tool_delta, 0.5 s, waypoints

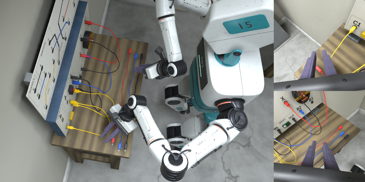R 104 1283 591, -52 78 34, 79 28 55, 22. L -38 1355 280, -49 78 -39, -65 -2 76, 21. Camera 1464, 7 93 35, 100 -7 0

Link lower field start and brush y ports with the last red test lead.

R549605602461514527500 L460483512531505454500
